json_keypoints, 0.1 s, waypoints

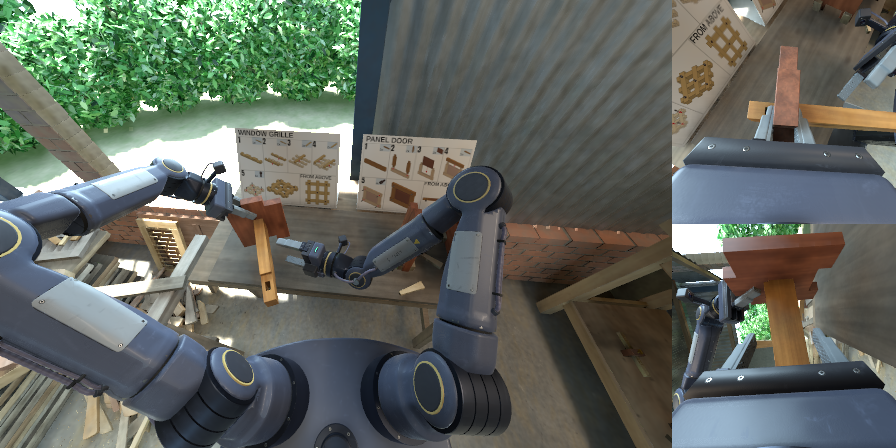R 394 135 165, 36 92 -11, -2 -11 -99, 81. L 507 245 213, 18 -62 -77, -96 -28 -1, 24. Base. Camera 50 -1 719, 62 -2 -78, -2 -100 0
{"right": {"points": [350.3, 23.8, 178.1, 394.9, 140.2, 215.7, 393.2, 129.3, 115.0]}, "left": {"points": [485.1, 319.4, 305.1, 486.2, 239.4, 213.0, 528.4, 251.5, 213.4]}, "base": [0.0, 0.0, 0.000]}

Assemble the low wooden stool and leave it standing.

{"right": {"points": [365.8, 4.7, 225.0, 401.0, 130.1, 226.6, 405.9, 88.9, 134.1]}, "left": {"points": [483.9, 320.4, 306.6, 496.5, 243.2, 215.0, 515.9, 248.8, 215.2]}}
